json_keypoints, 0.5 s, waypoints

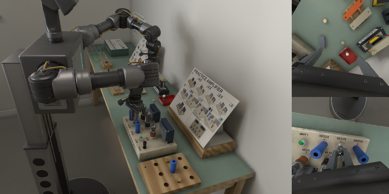R 401 40 106, 0 0 -100, -58 81 0, 19. L 532 385 223, 0 0 -100, 67 74 0, 110. Base. Camera 353 -997 871, 9 85 -51, 100 -8 3
{"right": {"points": [401.3, 39.4, 226.1, 412.7, 23.7, 106.0, 389.8, 55.8, 106.1]}, "left": {"points": [532.3, 385.2, 343.1, 575.4, 433.4, 222.9, 488.4, 336.8, 223.4]}, "base": [0.0, 0.0, 0.000]}

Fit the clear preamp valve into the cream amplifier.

{"right": {"points": [401.3, 38.8, 216.6, 407.1, 30.8, 96.6, 395.5, 47.1, 96.6]}, "left": {"points": [532.6, 385.1, 343.1, 575.5, 433.3, 222.8, 488.5, 336.7, 223.4]}}
